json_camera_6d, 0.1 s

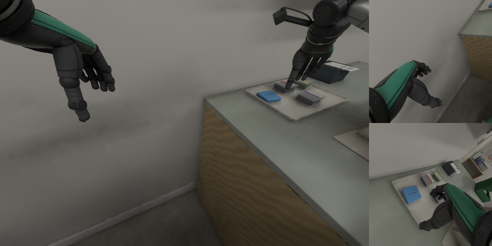R 357 -142 462, 0 76 64, 65 -49 58, 83, tips 15 -2 124, 21 96 125, 4 96 125, -13 96 122, -28 97 106. L -163 -48 259, 0 76 65, 0 65 -76, 83, tips 15 2 125, 21 -96 126, 4 -96 125, -13 -96 121, -28 -97 106. Base. Head 0 24. Camera 1171, 0 -76 -65
{"right": {"position": [0.357, -0.142, 0.462], "rotation": [-0.761, -0.418, 0.496, 0.648, -0.490, 0.583], "gripper": 0.083, "thumb": [0.015, -0.002, 0.124], "index": [0.021, 0.096, 0.125], "middle": [0.004, 0.096, 0.125], "ring": [-0.013, 0.096, 0.122], "little": [-0.028, 0.097, 0.106]}, "left": {"position": [-0.163, -0.048, 0.259], "rotation": [1.000, 0.003, 0.003, 0.000, 0.653, -0.757], "gripper": 0.083, "thumb": [0.015, 0.002, 0.125], "index": [0.021, -0.096, 0.126], "middle": [0.004, -0.096, 0.125], "ring": [-0.013, -0.096, 0.121], "little": [-0.028, -0.097, 0.106]}, "base": [0.000, 0.000, 0.000], "head": [0.001, 0.422]}

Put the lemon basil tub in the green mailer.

{"right": {"position": [0.398, -0.143, 0.466], "rotation": [-0.596, -0.514, 0.617, 0.803, -0.387, 0.453], "gripper": 0.083, "thumb": [0.015, -0.002, 0.124], "index": [0.021, 0.096, 0.125], "middle": [0.004, 0.096, 0.125], "ring": [-0.013, 0.095, 0.122], "little": [-0.028, 0.097, 0.106]}, "left": {"position": [-0.163, -0.048, 0.259], "rotation": [1.000, 0.003, 0.003, 0.000, 0.653, -0.757], "gripper": 0.083, "thumb": [0.015, 0.002, 0.125], "index": [0.021, -0.095, 0.125], "middle": [0.004, -0.095, 0.125], "ring": [-0.013, -0.097, 0.121], "little": [-0.028, -0.097, 0.106]}, "base": [0.000, 0.000, 0.000], "head": [0.001, 0.422]}
